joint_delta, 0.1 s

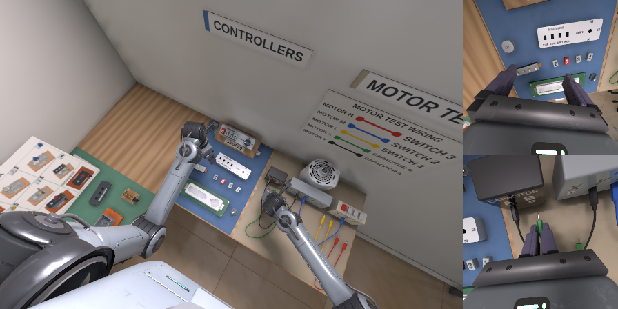R joints 20 23 -68 82 -8 -59 -101, 431 -84 53, 41 -2 -91, -3 -100 0, 11. L joints -2 -1 4 102 14 -99 141, 421 274 180, 3 -6 -100, -37 -93 4, 94. Torso joints 655. Base. Camera 209 27 960, 32 17 -93, 47 -88 0

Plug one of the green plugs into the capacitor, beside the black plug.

R510487505480486509495489 B500500500
